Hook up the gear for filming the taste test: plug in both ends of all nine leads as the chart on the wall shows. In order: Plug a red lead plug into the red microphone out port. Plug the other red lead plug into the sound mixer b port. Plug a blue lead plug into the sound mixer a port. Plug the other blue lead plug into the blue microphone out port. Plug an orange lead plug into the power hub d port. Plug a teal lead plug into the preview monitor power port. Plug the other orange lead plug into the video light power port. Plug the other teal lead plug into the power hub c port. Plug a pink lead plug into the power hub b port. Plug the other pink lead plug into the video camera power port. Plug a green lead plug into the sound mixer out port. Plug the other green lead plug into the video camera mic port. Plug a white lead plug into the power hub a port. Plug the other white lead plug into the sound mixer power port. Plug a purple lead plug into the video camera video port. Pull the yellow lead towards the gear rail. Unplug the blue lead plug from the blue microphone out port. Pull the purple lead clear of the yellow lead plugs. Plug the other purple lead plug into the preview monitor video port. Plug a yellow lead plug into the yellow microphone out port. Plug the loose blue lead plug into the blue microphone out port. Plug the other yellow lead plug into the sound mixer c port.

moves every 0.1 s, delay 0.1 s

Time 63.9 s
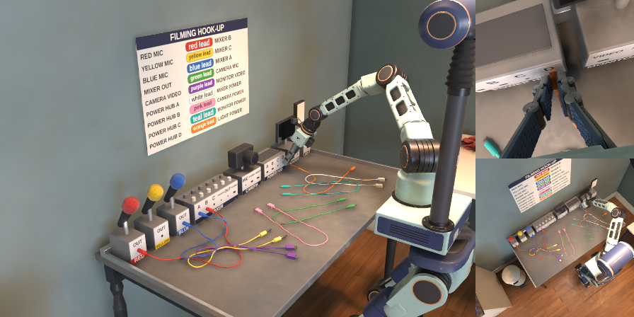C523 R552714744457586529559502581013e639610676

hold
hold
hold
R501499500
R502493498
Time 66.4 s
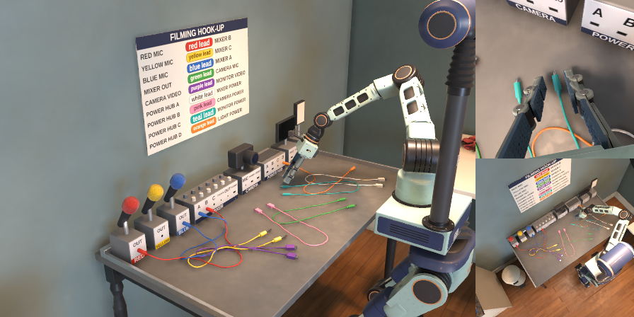C523 R548718703450586500498499600032e652613677

R500513500
R501506500
R500502500
hold
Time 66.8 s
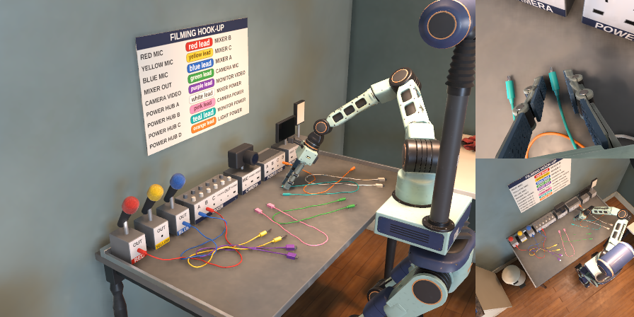C523 R548723703449586500499499600032e651614678

hold
R500501500500500500490
R500500501500500500490
R500500501500500500490
R499500500500500500479
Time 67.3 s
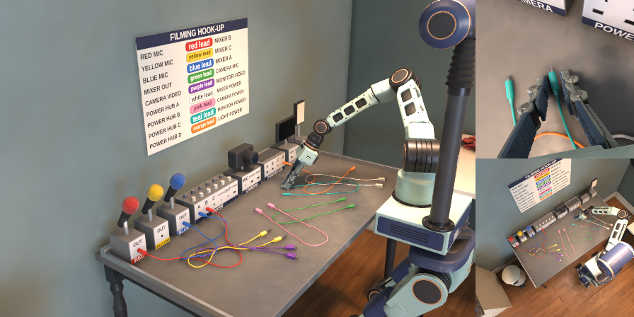C523 R548723703450586500498499600021e652615678

hold
R500499500
R501492501
R502482503500501500500
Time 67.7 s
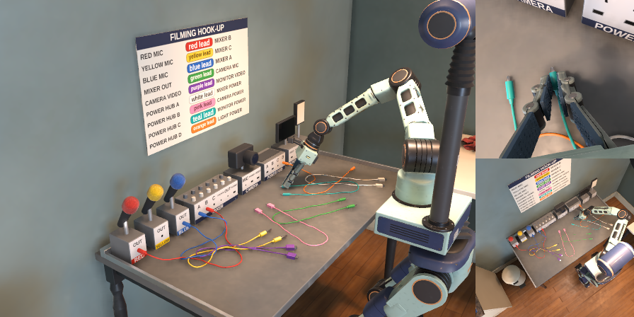C523 R548722703450586500498499600011e652614677

R506470512500504500500
R511463523500507500500
R518466536500511500500e516488490
R522475545500515500500e514494493
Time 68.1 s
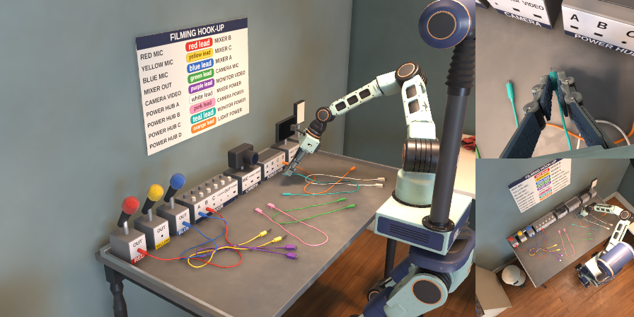C523 R553708713450586506509498600011e657608673

R525486551500516501500e510498497
R526494552500516501500e505501500
R526499553500517500500e501503502
R526501553500518499500e498505503
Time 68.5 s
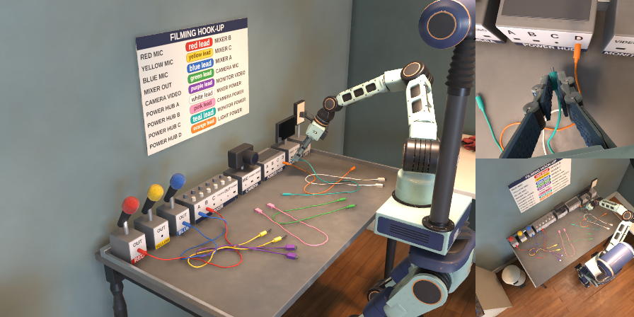C523 R564704735452586517533500594011e660608673

R526505553501517499500
R524510551501517500500
R519517548501515500500
R512521543501512500500
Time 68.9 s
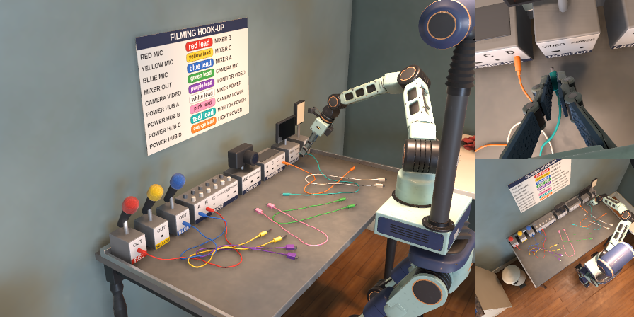C523 R575707757458586528555500584011e657614677

R502520530501508499500
R495514517502504499500
R494506507
hold
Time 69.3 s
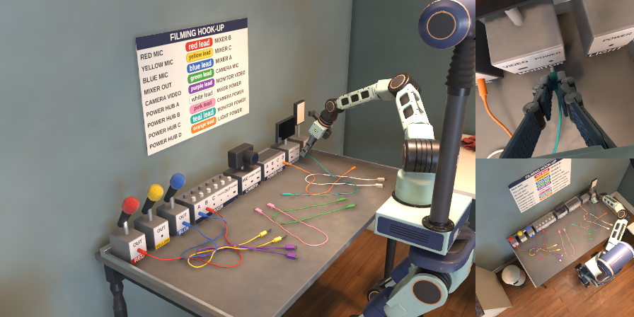C523 R574714766460586532561499579011e652620680

hold
hold
hold
R498500501
R496501503
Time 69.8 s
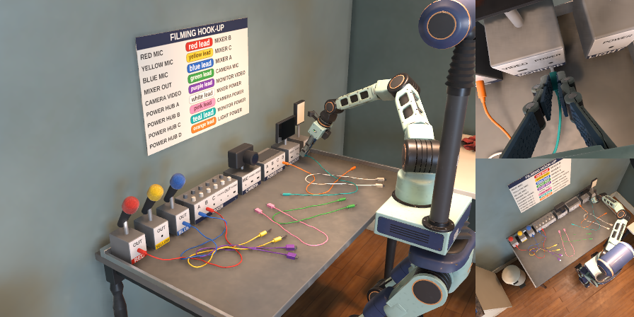C523 R574713766460586532561499579011e651620680

R495501503
R496501503
R497500503500501500500
R495499503
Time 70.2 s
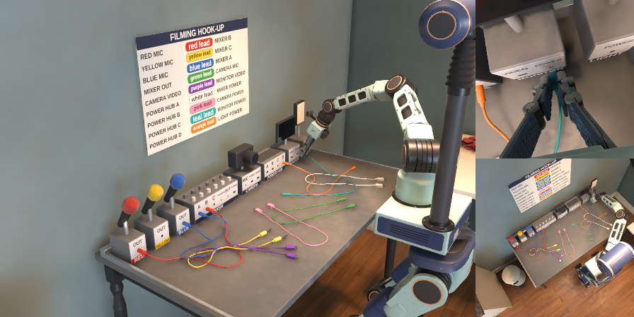C523 R573714768461586532561499579011e649622681

R495499504
R494499504
R493499505
R492499506
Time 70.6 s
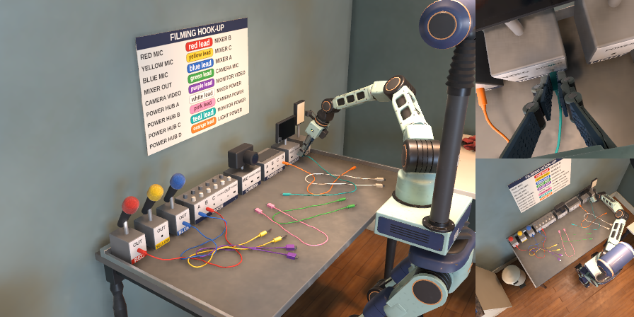C523 R572714768461587531561499579011e648623681

R491499507
R490499507
R491499506
R490498507
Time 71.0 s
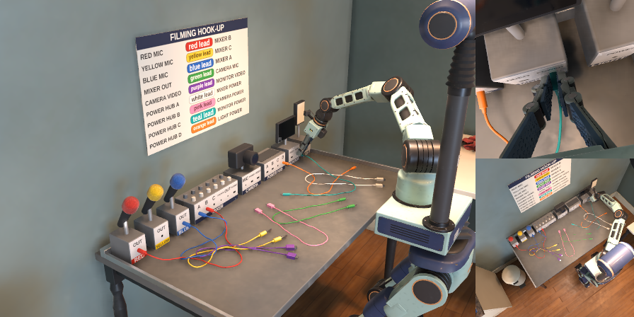C523 R571714769462587531561499579011e646624682

R491499506
R493499505
R496499503
R497499502
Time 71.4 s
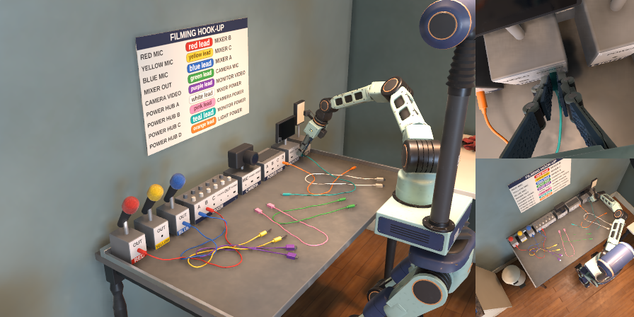C523 R571714769462587531561499579011e646623682

R499499500
R500499499
hold
hold
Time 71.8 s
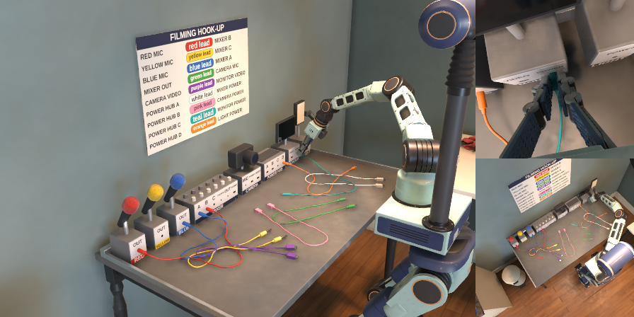C523 R571714769461586532562499579011e647622681

R500499499500500500521
hold
hold
hold
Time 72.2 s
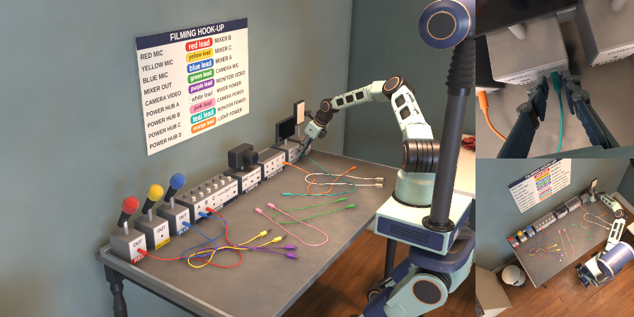C523 R571714769461586532562499579032e647622681

R501498500
R503492499500501500500
R509485496500504500500
R519478491500512500500e508468485
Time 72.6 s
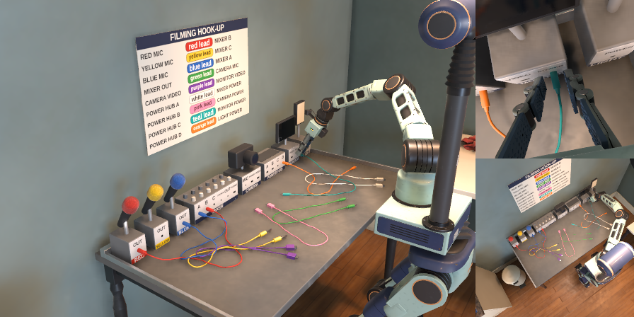C523 R573710768462586533564499577032e649618680

R527477486500520500500
R533485483500527500500
R537493483499532500500
R538498484499534500500
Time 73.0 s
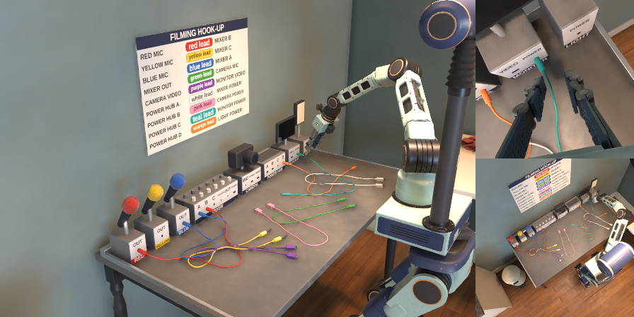C523 R586704761476586545587499548032e644598668

R538498485499534499500
R537499485500534499500
R538499485500535499500
R537500485500535499500e467492483
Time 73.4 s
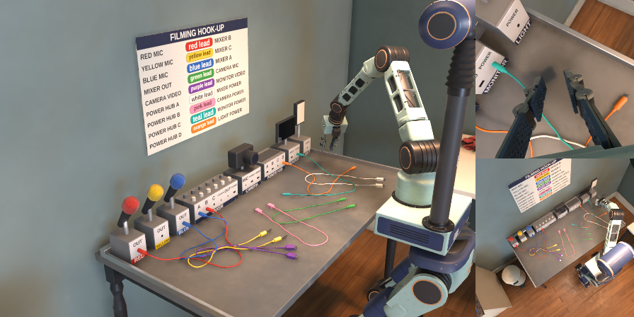C523 R603704754500586551600501499032e627587656

R537501486500534499500e474497489
R537505486500534499500
R535508486499534499500
R532513488499531499500
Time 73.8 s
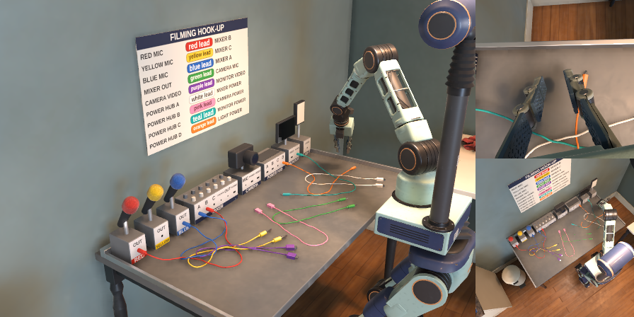C523 R619705747524586545587501451032e617587653

R527516490500525500500
R517517494500516500500
R509514497500508499500
R503508499
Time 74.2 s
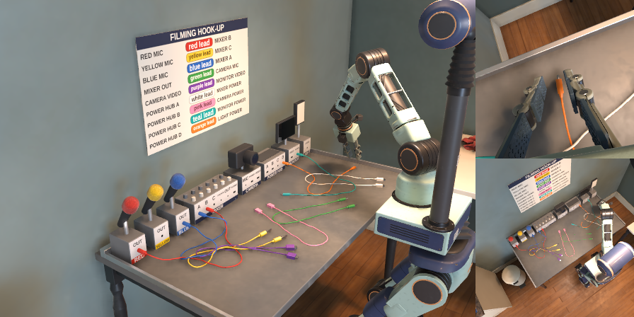C523 R627712745535586537571501429032e613592656

R500502500
R500500500500500500500
hold
hold
R498504498500502500500
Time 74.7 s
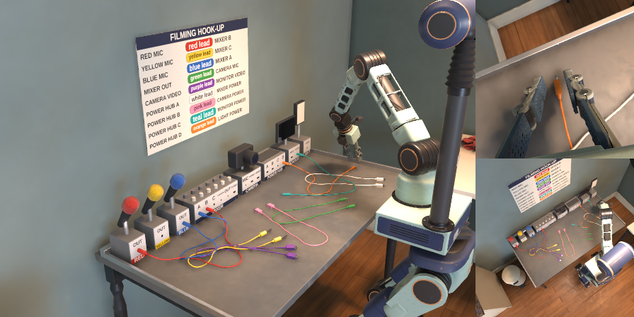C523 R627712745535586537571501429032e612592656

R496509497499503500500
R495518498499503500500
R497524499500503500500
R498522498
